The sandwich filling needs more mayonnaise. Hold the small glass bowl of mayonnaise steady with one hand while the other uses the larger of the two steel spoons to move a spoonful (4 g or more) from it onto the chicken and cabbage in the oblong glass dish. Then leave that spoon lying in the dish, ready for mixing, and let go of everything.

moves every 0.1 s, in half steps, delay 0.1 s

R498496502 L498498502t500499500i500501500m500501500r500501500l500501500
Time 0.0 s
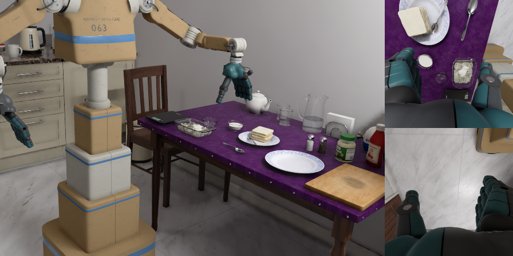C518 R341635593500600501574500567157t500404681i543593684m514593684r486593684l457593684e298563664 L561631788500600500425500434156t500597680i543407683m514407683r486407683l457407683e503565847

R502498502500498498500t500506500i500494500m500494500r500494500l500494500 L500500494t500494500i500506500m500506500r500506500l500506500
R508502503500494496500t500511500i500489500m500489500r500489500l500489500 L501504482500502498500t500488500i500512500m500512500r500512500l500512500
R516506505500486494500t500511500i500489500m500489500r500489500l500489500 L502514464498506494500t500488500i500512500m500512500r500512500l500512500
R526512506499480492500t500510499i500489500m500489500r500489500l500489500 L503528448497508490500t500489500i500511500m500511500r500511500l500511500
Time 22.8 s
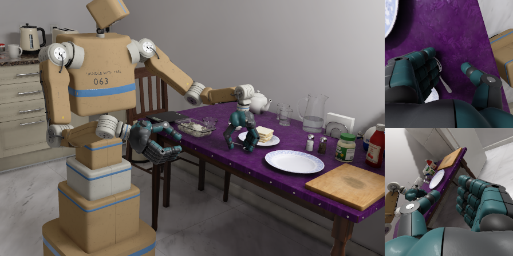C518 R492646638596526512491568427044t500464680i543533683m514533683r486533683l457533683e368659681 L571681743502600500402502481062t500546680i543458684m514458684r486458684l457458684e513634801

L496508500
L496508500
L496508500
hold
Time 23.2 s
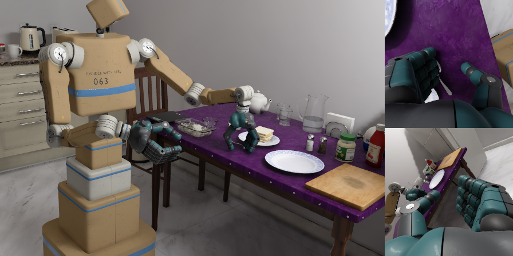C518 R492646638596526512491568427044t500464680i543533683m514533683r486533683l457533683e368659681 L571682743503600500402502481062t500546680i543458684m514458684r486458684l457458684e512634800

hold
hold
L496504500
L496502494500494504500m500499500r500499500l500499500
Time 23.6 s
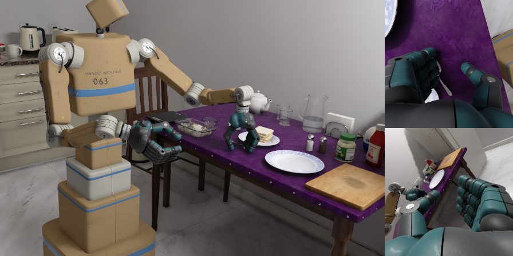C518 R492646638596526512491568427044t500464680i543533683m514533683r486533683l457533683e369659681 L571682743503600500402503481062t500546680i543458683m514458683r486458683l457458683e512635800

L495502488500486504500
L495502478500480504500
L494502470500474504500
L496502468500470502500
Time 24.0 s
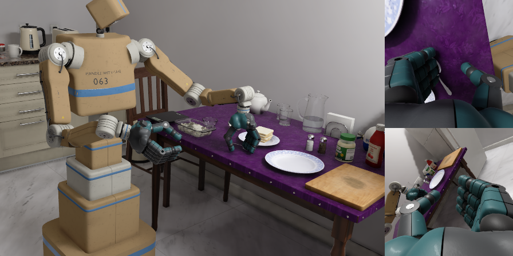C518 R492646638596526512491568427044t500464680i543533683m514533683r486533683l457533683e369659681 L571682740502600501405502470062t500546680i543457683m514457683r486457683l457457683e512634797

L496502468500468502500
L496502468498468502500
L496502466498468502500
L498502470498468502500
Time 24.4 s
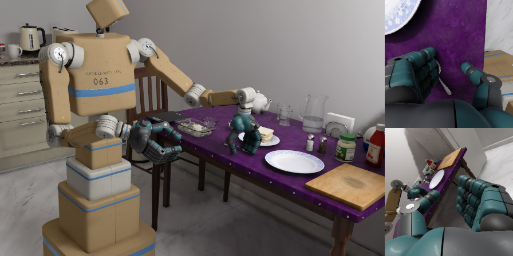C518 R492646638596526512491568427044t500464680i543533683m514533683r486533683l457533683e368659681 L572682733502600502415502448063t500546680i543457683m514457683r486457683l457457683e513633790

L498502472498472502500
L499502478498478502500
L497502484498486502500
L495502492498492500500l500501500
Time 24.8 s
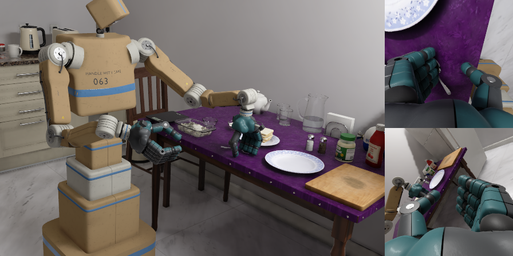C518 R492646638596526512491568427044t500464680i543533683m514533683r486533683l457533683e368659681 L572682728501600502426502433063t500546680i543457683m514457683r486457683l457457683e513632784

Lm500501500
Lr500501500
hold
L496502498498500502500m500501501r500501501l500501501
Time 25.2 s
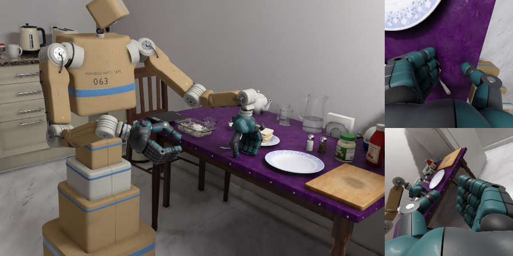C518 R492646638596526512491568427044t500464680i543533683m514533683r486533683l457533683e368659681 L572682727501600502428503431063t500546680i543457683m514457683r486457683l457457683e513632783

L498502496498496502500
L499502492496490502500
L503502484496482502500m500501500l500501500
L507502480496474502500r500501500
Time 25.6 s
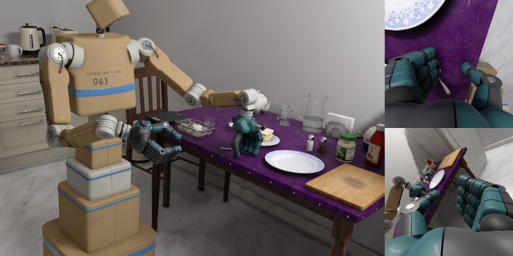C518 R492646638596526512491568427044t500464680i543533683m514533683r486533683l457533683e368659681 L573682726501600502432502427062t500546680i543457684m514457684r486457684l457457684e513631782

L508502475496468502500
L508502473494466502500
L510502473494466502500m500501500l500501500
L510502475494464502500
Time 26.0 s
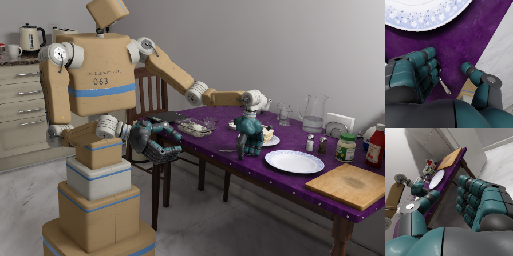C518 R492646638596526512491568427044t500464680i543533683m514533683r486533683l457533683e368659681 L576682721499600500451500413062t500546680i543458684m514458684r486458684l457458684e514627776

L510502475494464502500
L511502477496466500500
L511502479496466500500r500501500
L511500479494464500500
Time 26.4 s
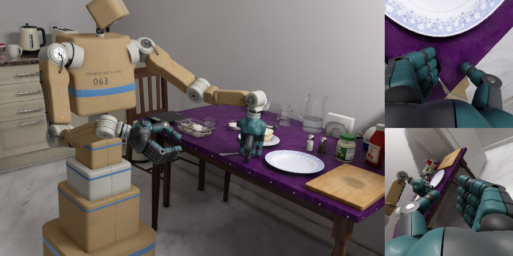C518 R492646638596526512491568427044t500464680i543533683m514533683r486533683l457533683e368659681 L580682717498600499475499403062t500546680i543458684m514458684r486458684l457458684e516621770

L511500479494464500500
L511500481494464498500
L511500481494464498500
L509500483494466498500
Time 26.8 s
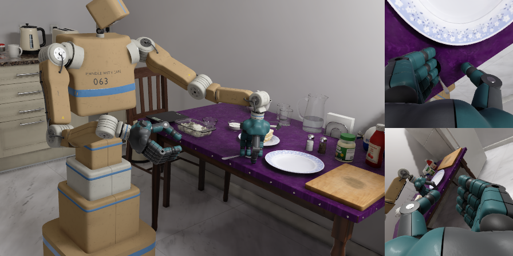C518 R492646638596526512491568427044t500464680i543533683m514533683r486533683l457533683e368659681 L583681712499600496501496400062t500546680i543458684m514458684r486458684l457458684e517615765

L509500483494466498500
L509500485494464498500
L509500485494464498500m500501499l500501499
L507500487494466498500
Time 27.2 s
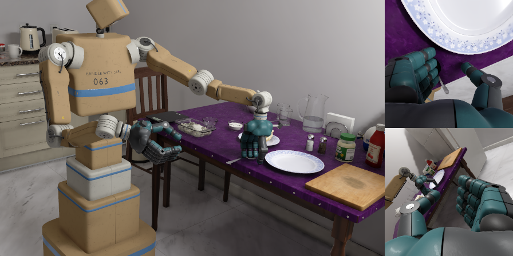C518 R492646638596526512491568427044t500464680i543533683m514533683r486533683l457533683e368659681 L587681709500600493527493404062t500546680i543458684m514458684r486458684l457458684e518608761

L505500490496468496500
L501500492496470496500e498450466
L498500494496476496500
L494500498496484498500
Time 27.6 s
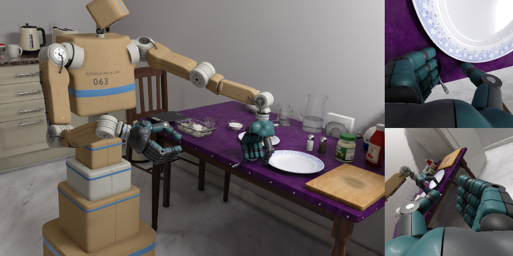C518 R492646638596526512491568427044t500464680i543533683m514533683r486533683l457533683e368659681 L590681706503600492548491413062t500546680i543458683m514458683r486458683l457458683e518597754

L492500503498492498500e496516506
L490500505e496516506
hold
Lr500499500
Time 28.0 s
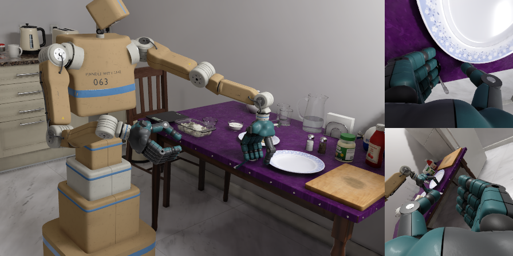C518 R492646638596526512491568427044t500464680i543533683m514533683r486533683l457533683e368659681 L590681706504600491552491415061t500545680i543458683m514458683r486458683l457458683e518597754

Lm500500501
L490496505l500500501
L490492505e498512506
L492484505498498498500e501528518
L489476509
L481468515
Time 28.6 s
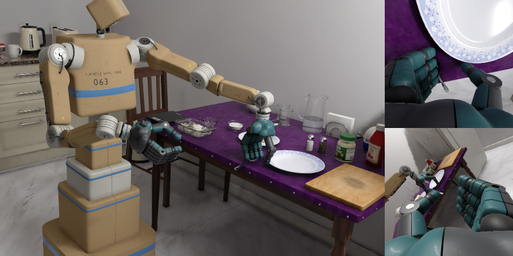C518 R492646638596526512491568427044t500464680i543533683m514533683r486533683l457533683e368659681 L591680705504600491553490416062t500545680i543458684m514458684r486458684l457458684e518601756

L477466520
L477468520
L479472517
L483480515
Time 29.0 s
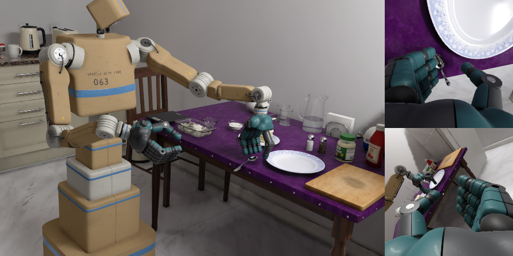C518 R492646638596526512491568427044t500464680i543533683m514533683r486533683l457533683e368659681 L588674708505599491553490416062t500545680i543458684m514458684r486458684l457458684e518613765

L489486511
L492492505
hold
L494494502
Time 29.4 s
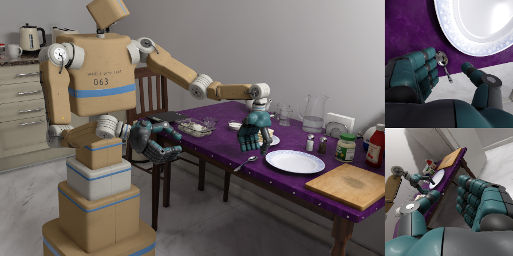C518 R492646638596526512491568427044t500464680i543533683m514533683r486533683l457533683e368659681 L586672710504599491553490416062t500545680i543458684m514458684r486458684l457458684e518616768

hold
hold
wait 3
R498498500 L496490500
Re506486500 L496484500e499476486
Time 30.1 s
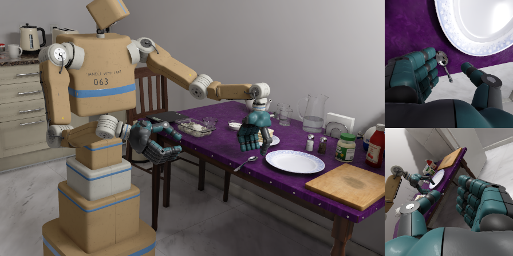C518 R492646638596526512491568427044t500464680i543533683m514533683r486533683l457533683e368659681 L586672710504599491553490416062t500545680i543458684m514458684r486458684l457458684e518616768

R496498500e504478504 L496476502e499468488
Re504474506 L494472502e497462488
Re505472508 L494470502e497458486
R498498500e507468508 L494466500e499452484
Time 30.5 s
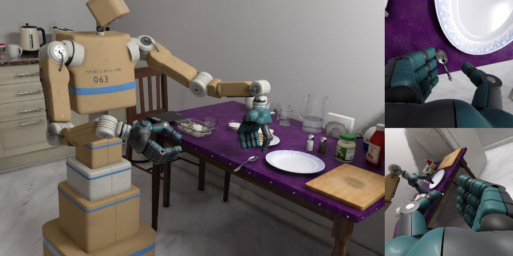C518 R492646638596526512491568427044t500464680i543533683m514533683r486533683l457533683e368656682 L586668711504599490553490416062t500545680i543458684m514458684r486458684l457458684e518612769

Re507464508 L496460500e499448484
Re507462508 L496458500e499446486
Re507460508 L494454500e499444486
Re506458506 L494454502e499444486
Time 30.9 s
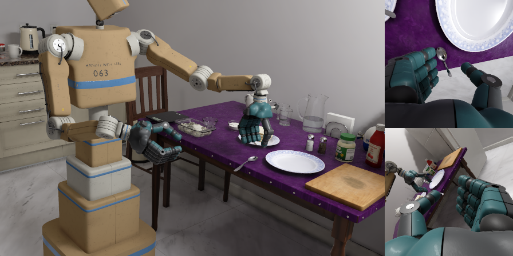C518 R492646638596526512491568427044t500464680i543533683m514533683r486533683l457533683e368650685 L586660710504599490553490416062t500545680i543458684m514458684r486458684l457458684e518603768

Re506458506 L494452502e499442486
Re508458503 L496454502e499442486
R496498500500502502500e508458503 L496452500e499442484
Re508458501 L494454502e499442486
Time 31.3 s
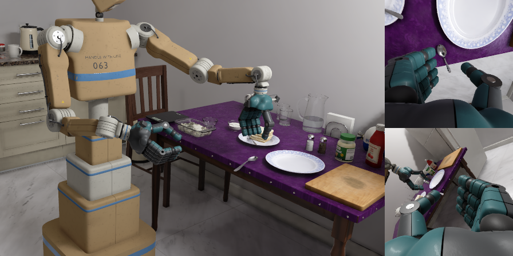C518 R492646638596526512491568427044t500464680i543533683m514533683r486533683l457533683e367642687 L586651710504599490553490416062t500545680i543458684m514458684r486458684l457458684e517594768

R496498500e508456499 L494456502e499444486
Re510454497 L494460502e499444486
Re510456497 L494464502e499446484
Re510462495 L494468502e499452484
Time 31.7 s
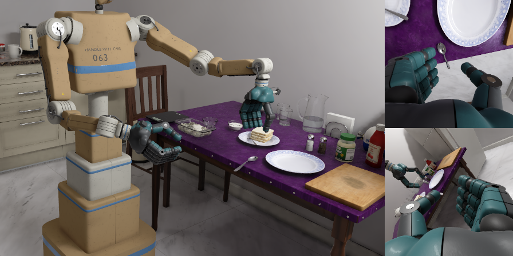C518 R492646638596526512490568427044t500464680i543533683m514533683r486533683l457533683e368633689 L586642710504599490553490416062t500545680i543458684m514458684r486458684l457458684e517585768

Re510470493 L494474502e499460486
Re510476493 L494476502e499466486
R498494500 L494482502e501472486
L494488502e501478486
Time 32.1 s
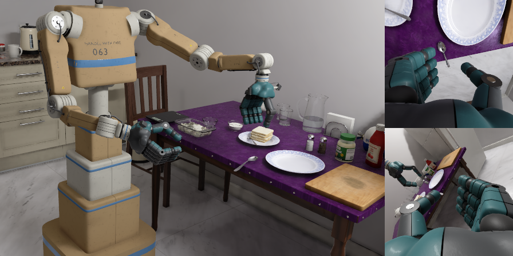C518 R492646638596526512490568427044t500464680i543533683m514533683r486533683l457533683e368627689 L586638710504599491553490416062t500545680i543458684m514458684r486458684l457458684e517579767

hold
hold
hold
L491498509498504496500t500506500i500494500m500494500r500494500l500494500
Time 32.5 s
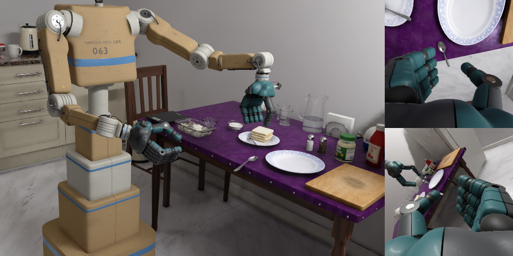C518 R492646638596526512490568427044t500464680i543533683m514533683r486533683l457533683e368627689 L586637710504599491553490416062t500545680i543458684m514458684r486458684l457458684e517578767

L483504519498508494500t500511500i500489500m500489500r500489500l500489500
L472514536497514490500t500516500i500484500m500484500r500484500l500484500
L465518546495520486500t500519500i500482500m500482500r500482500l500482500
L454526561495526482500t500521500i500481500m500481500r500481500l500481500
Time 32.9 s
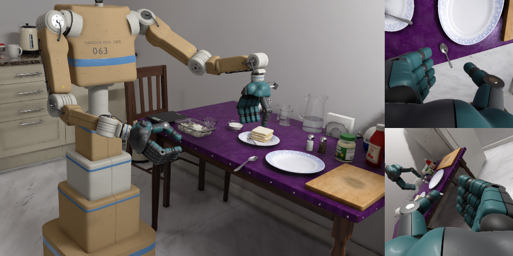C518 R492646638596526512490568427044t500464680i543533683m514533683r486533683l457533683e368627690 L582639715509599489545486412083t500555680i543446684m514446684r486446684l457446684e515587775

L447528570497532482500t500521500i500481500m500481500r500481500l500481500
L443530576501536484500t500520500i500481500m500481500r500481500l500481500
R496496500 L443528576503536486500t500518500i500486500m500486500r500486500l500486500
L441526580505536490500t500522500i500483500m500483500r500483500l500483500
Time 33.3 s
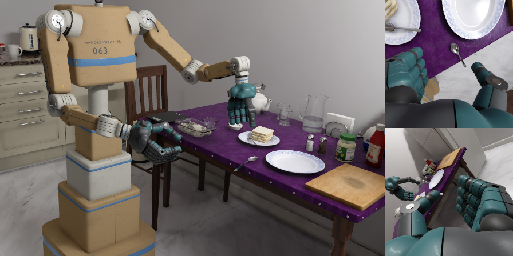C518 R492646638596526512490568427044t500464680i543533683m514533683r486533683l457533683e368627689 L572646730520597484520480404127t500576681i543424684m514424684r486424684l457424684e508604799

L441522582507536491500t500515500i500490500m500490500r500490500l500490500
L441520580510536495500t500509500
L441518580512536497500t500505499i500494499m500494499r500494499l500494499
L443516582514536497500
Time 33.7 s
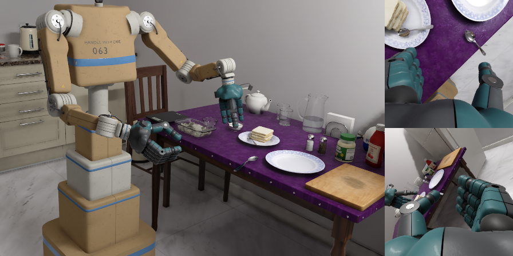C518 R492646638596526512490568427044t500464680i543533683m514533683r486533683l457533683e368627689 L559651747522596484492485401156t500594681i543411684m514411684r486411684l457411684e500609822

L443514582514538499500
L441514582512538501500i500499500m500499500r500499500l500499500
L441512582512536503500
L443508580510536505500
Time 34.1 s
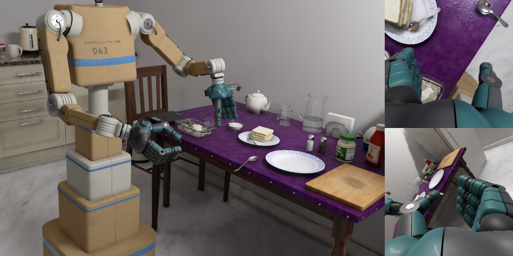C518 R492646638596526512490568427044t500464680i543533683m514533683r486533683l457533683e368627689 L547655765519597487465495406156t500596680i543406683m514406683r486406683l457406683e494605842

L445506580511538507500
L445506580511536509500
L445506578511536509500
L451506569509532509500
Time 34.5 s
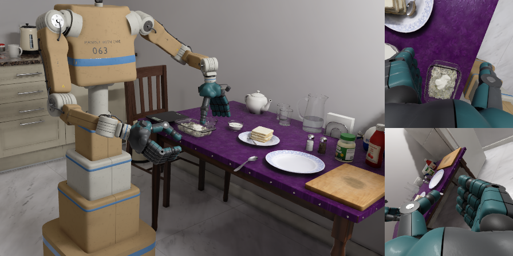C518 R492646638596526512490568427044t500464680i543533683m514533683r486533683l457533683e368626689 L535657782512599491441499419156t500596680i543407683m514407683r486407683l457407683e491591861

L458504561507528508500
L469500544506520506500
L480498527504512504500
L489498513
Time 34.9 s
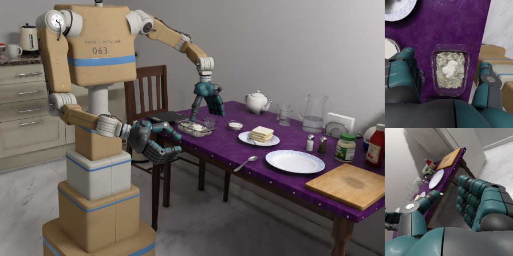C518 R492646638596526512490568427044t500464680i543533683m514533683r486533683l457533683e368626689 L527659793506600494427500432156t500596680i543407683m514407683r486407683l457407683e489576871

hold
hold
hold
L494504502
L492514505502502500500
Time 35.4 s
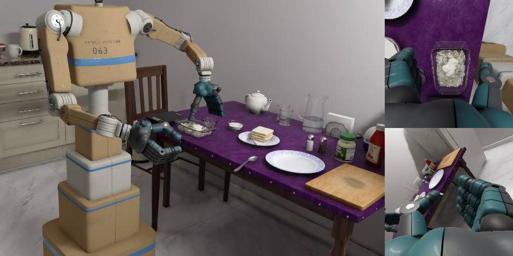C518 R492646638596526512490568427044t500464680i543533683m514533683r486533683l457533683e368626689 L526659794505600494426500433156t500596680i543407683m514407683r486407683l457407683e489574872

L488528507
L488538505
L488544505
L492544503
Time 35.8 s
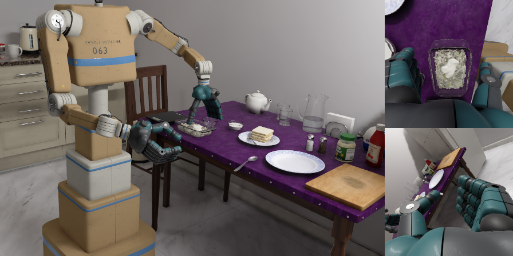C518 R492646638596526512490568427044t500464680i543533683m514533683r486533683l457533683e368626689 L525665795505600495425500433156t500596680i543407683m514407683r486407683l457407683e484583871

L496540502502500500500
L496534502
L496524500
L498514500
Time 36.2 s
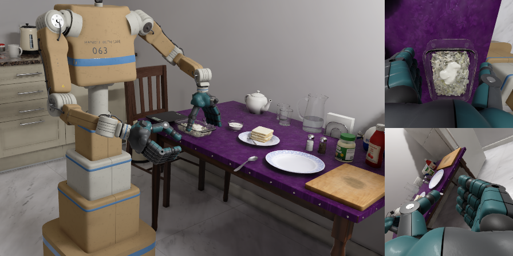C518 R492646638596526512490568427044t500464680i543533683m514533683r486533683l457533683e368626689 L524675796504600495425500434156t500596680i543407683m514407683r486407683l457407683e477595868

hold
hold
L498496500
hold
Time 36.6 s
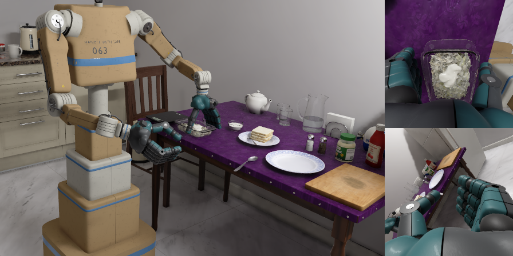C518 R492646638596526512490568427044t500464680i543533683m514533683r486533683l457533683e368626689 L524677796505600496425501433156t500596680i543407683m514407683r486407683l457407683e476597867

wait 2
Lt500495500i500505500m500505500r500505500l500505500
hold
Lt500495500i500505500m500505500r500505500l500505500
Lt500496500i500505500m500505500r500505500l500505500
Lt500496500i500505500m500505500r500505500l500505500
